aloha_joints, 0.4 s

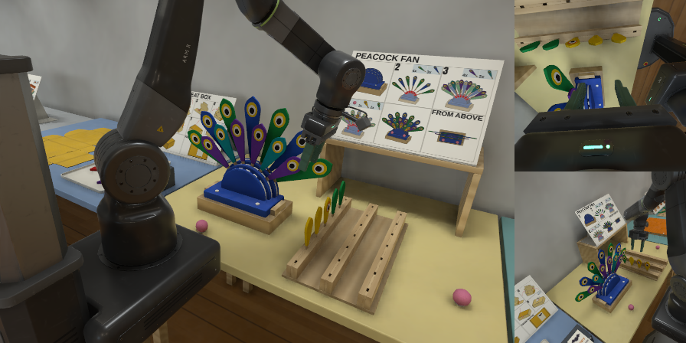R joints 29 29 92 14 66 54, 415 -210 250, 0 25 -97, -100 -1 0, 54. Torso joints 491. Base. Camera -319 -504 557, 79 47 -40, 53 -85 3
[0.500, 0.508, 1.613, 0.245, 1.158, 0.951, 0.49, 0.491, 0.000, 0.000, 0.000]

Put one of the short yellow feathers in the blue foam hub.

[0.499, 0.501, 1.608, 0.244, 1.169, 0.954, 0.49, 0.449, 0.000, 0.000, 0.000]
